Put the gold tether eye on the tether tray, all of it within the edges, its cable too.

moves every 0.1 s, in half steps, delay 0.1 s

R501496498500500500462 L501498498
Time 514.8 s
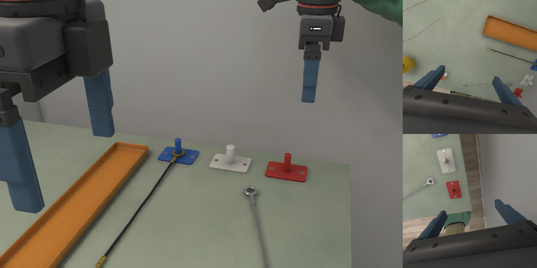C528 R546565412500600500525500597110e663554392 L470546322500600500525500597110e493474198

R497498498500504500500
R489502498500508500500
R483504496500512500500
R479504498500516500500 L502496497
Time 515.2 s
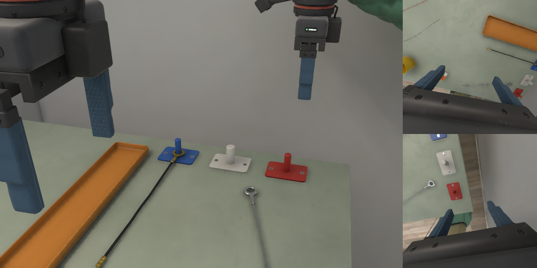C528 R544565412500600500529500596072e661555391 L470546322500600500525500597110e493474199

R475504498500520500500e462508489
R473504497502522501500
R469506496502524501500
R466508497500524500500
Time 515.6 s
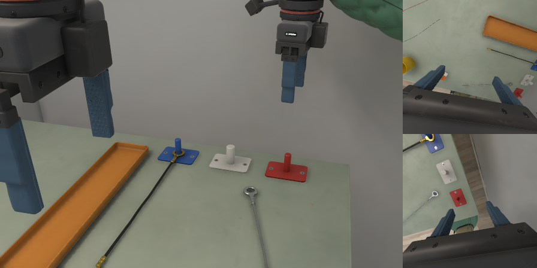C528 R538567412500600500543500590072e655557388 L470546321500600500525500597110e493474198

R463508497500528500500
R459510497500530500500
R456510497502532501500
R455510496502534501500
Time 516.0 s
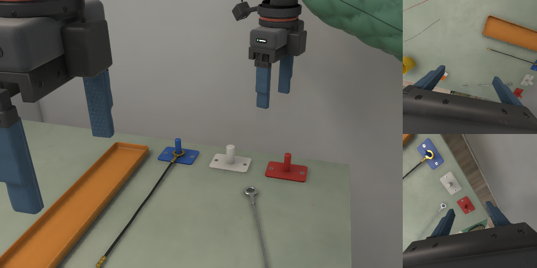C528 R530570411501600500561500579072e645559381 L470546321500600500525500597110e493474198

R453510495500536500500
R452510497500536500500
R453512498502536501500
R451512498502536501500
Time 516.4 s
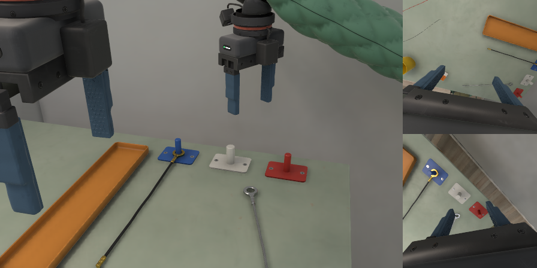C528 R519573411501600500580500559072e633560373 L470546321500600500525500597110e493474198

R453512498500536500500
R452512497500538500500
R452512497502536501500
R453512498502536501500
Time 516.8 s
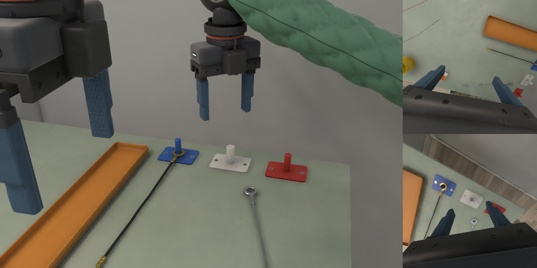C528 R508576410501600500594499535072e620559364 L470546321500600500525500597110e493474198

R453510498502534501500
R455512499502534501500
R458512498500532500500
R461512498500530500500
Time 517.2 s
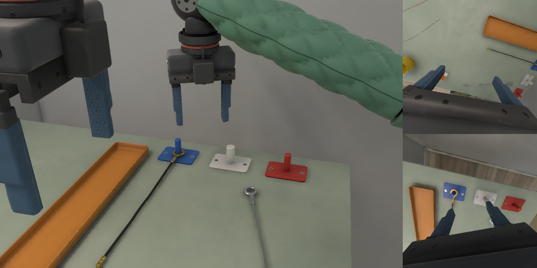C528 R498579410501600500600499510072e609557357 L470546321500600500525500597110e493474198

R464510500502528501500
R469510499502526501500
R472510498501524503500
R477510499499520502500
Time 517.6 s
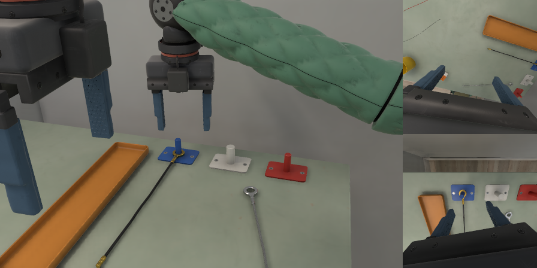C528 R489582410501600500599499489072e600554352 L470546321500600500525500597110e493474198

R478510500500518500500
R483510501500516500500
R487510501500514500500
R490508501502512501500
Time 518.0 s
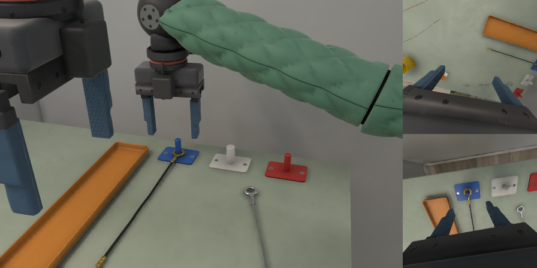C528 R485585409501600500597499476072e595552349 L470546321500600500525500597110e493474198

R494506501502510501500
R500506500500506500500
R500504500500504500500
hold
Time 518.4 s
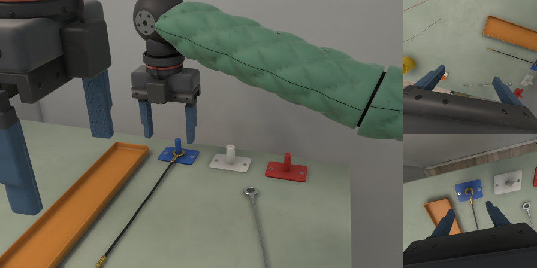C528 R483587409501600500595499470072e593551348 L470546321500600500525500597110e493474198

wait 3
R503496502
R505494503
hold
R504498501
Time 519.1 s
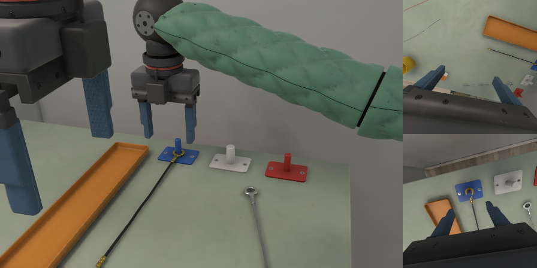C528 R483587410501600500595500469072e593551348 L470546321500600500525500597110e493474198

hold
hold
R504506501499500502460
R506516502499500502460e497498512
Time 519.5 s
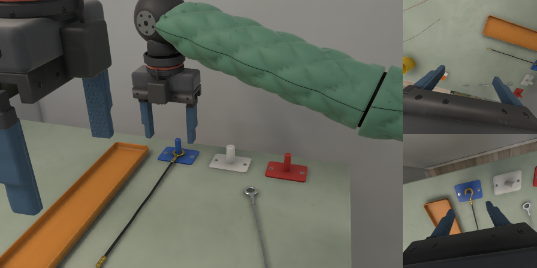C528 R484587409501600500595500469072e593551348 L470546321500600500525500597110e493474198

R507526500500502500460e499500512
R506528502500502500465
R506530499
R504528501
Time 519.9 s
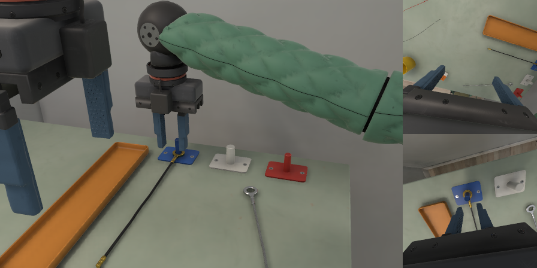C528 R485592409500600500595500468032e595552348 L470546321500600500525500597110e493474198

R503524499
R502518501499502502500
R502514501
R502508501
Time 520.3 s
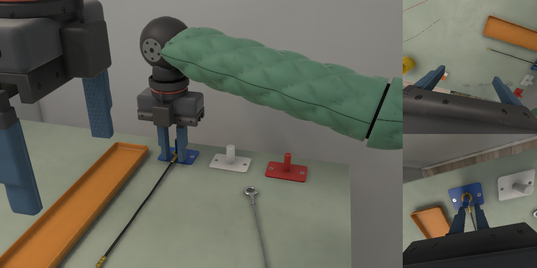C528 R485598409500600500595500468022e596553348 L470546321500600500525500597110e493474198

hold
R503500499
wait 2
R503500502500500500478
hold
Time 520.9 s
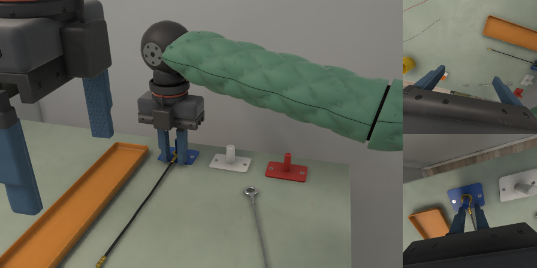C528 R485599409500600500595500468022e596553348 L470546321500600500525500597110e493474198

hold
hold
R503500499
hold
hold
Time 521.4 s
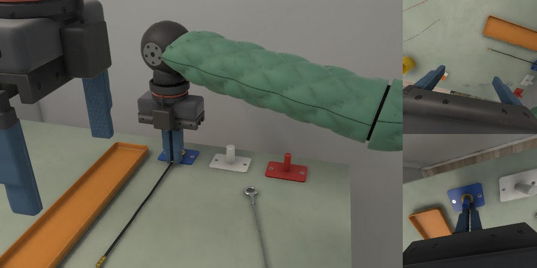C528 R485599409500600500595500468005e596553348 L470546321500600500525500597110e493474198

hold
R503494499
R503486499
R502474501 L503496502
R503468502
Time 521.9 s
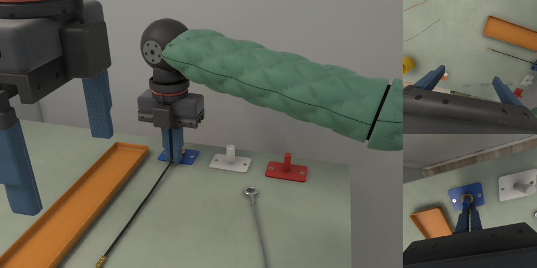C528 R485598409500600500595500468005e596553348 L470546321500600500525500597110e493474198

R503460502
R502454501
R503446499
R503438499
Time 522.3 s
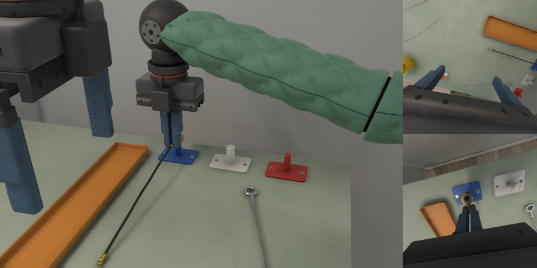C528 R485589409500600500595500468005e595552347 L470546321500600500525500597110e493474198

R499426502
R489418502
R466426501498498499500e445476526
R440440501
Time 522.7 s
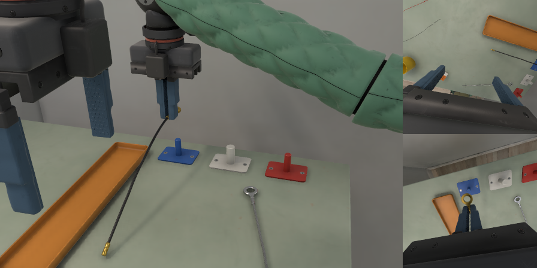C528 R483574409500600500595500468005e591551347 L470546321500600500525500597110e493474198

R428472500500496500500 L502498501
R423494500
R438508500
R450510500499498502500
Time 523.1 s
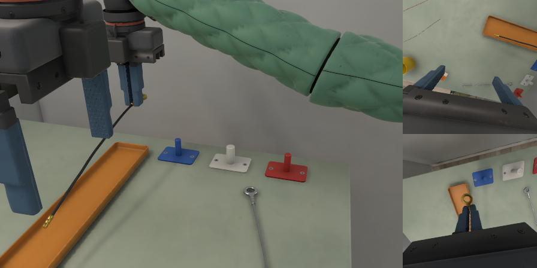C528 R467569409500600500595499470005e578544352 L470546321500600500525500597110e493474198

R467510499
R480506501
R490502501
hold
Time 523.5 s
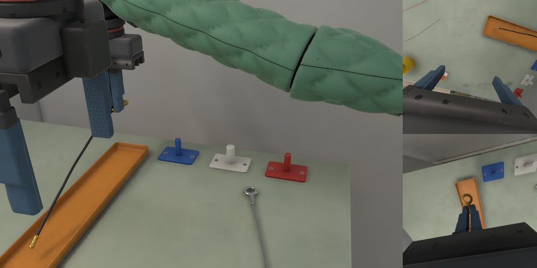C528 R460572409500600499596500471005e572541354 L470546321500600500525500597110e493474198

hold
hold
hold
hold
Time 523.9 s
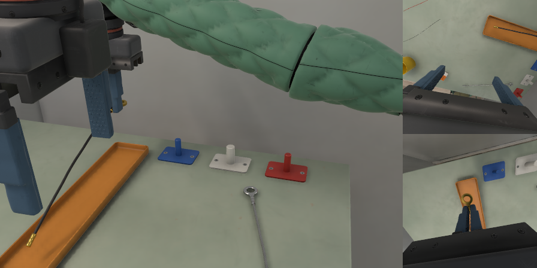C528 R459572409500600499596500471005e572540354 L470546321500600500525500597110e493474198

hold
R502500501
R502514501502500501500
R501528503
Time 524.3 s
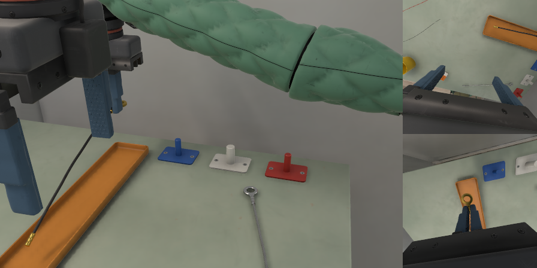C528 R459572409500600499596500471005e572540354 L470546321500600500525500597110e493474198

R501540503
R502548501
R503556502
R503558502
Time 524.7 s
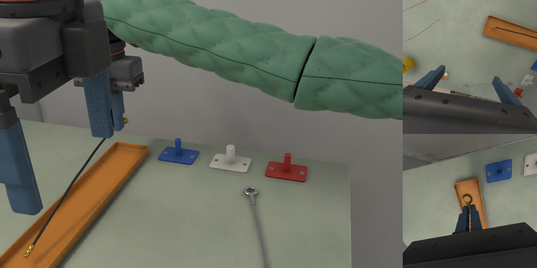C528 R459582409500600500596500471005e573541354 L470546321500600500525500597110e493474198

R503554499
R503548499
R502538501
R503530502
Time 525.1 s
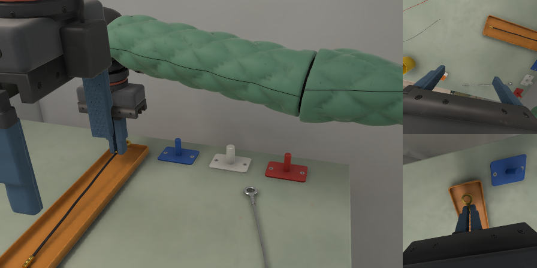C528 R459594409500600500596500471005e574542354 L470546321500600500525500597110e493474198

R504522501
R503512499
R502506501
R502500501
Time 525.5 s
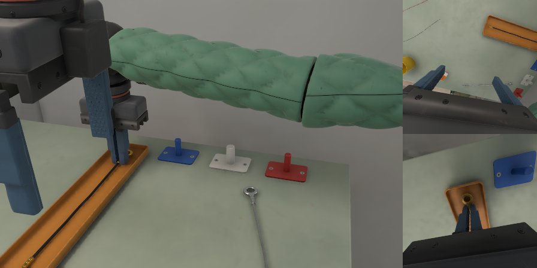C528 R459599409500600500596500471005e575542354 L470546321500600500525500597110e493474198

hold
hold
R502498501500500500517
hold
hold
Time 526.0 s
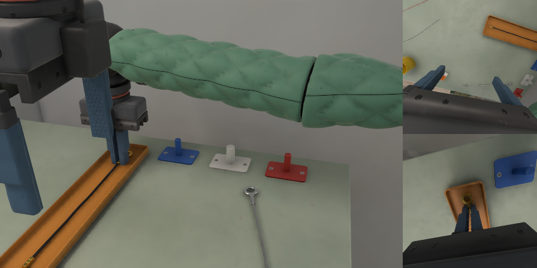C528 R459599409500600500596500471018e575542355 L470546321500600500525500597110e493474198

hold
R503490499e489492517
R503474499
R503456502
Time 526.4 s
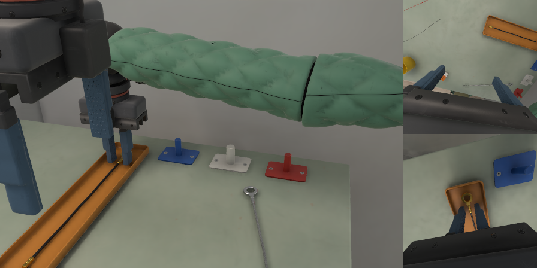C528 R459598409500600500596500471022e575542355 L470546321500600500525500597110e493474198

R503440502
R502428501
R502418501
R502418501
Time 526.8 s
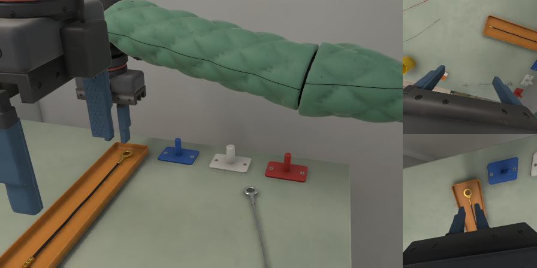C528 R459585409499600500596501471022e574542354 L470546321500600500525500597110e493474198

R502426501
R502438501
R502452501
R502468501
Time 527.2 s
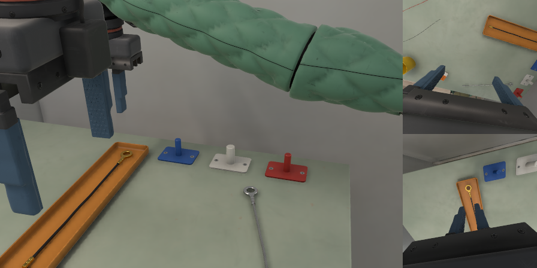C528 R459570409499600500596501471022e572540354 L470546321500600500525500597110e493474198

hold
hold
hold
hold
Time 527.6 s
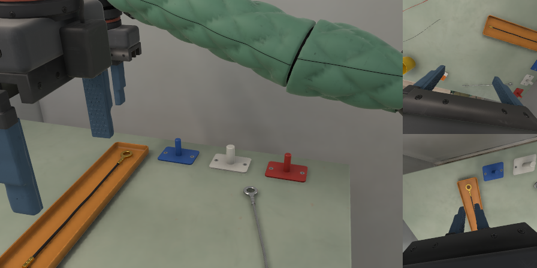C528 R459568409500600500596500471022e571540354 L470546321500600500525500597110e493474198

hold
hold
hold
hold
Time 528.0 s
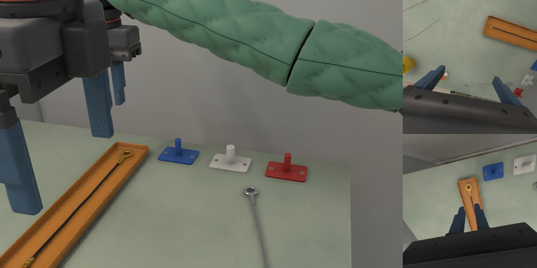C528 R459568409500600500596500471022e571540354 L470546321500600500525500597110e493474198

hold
hold
hold
hold
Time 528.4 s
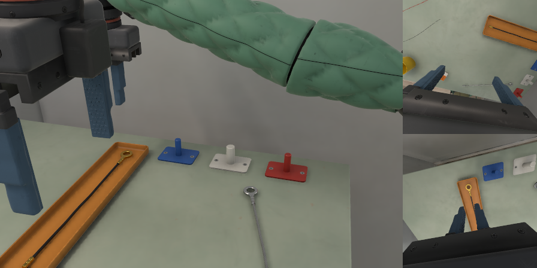C528 R459568409500600500596500471022e571540354 L470546321500600500525500597110e493474198

done
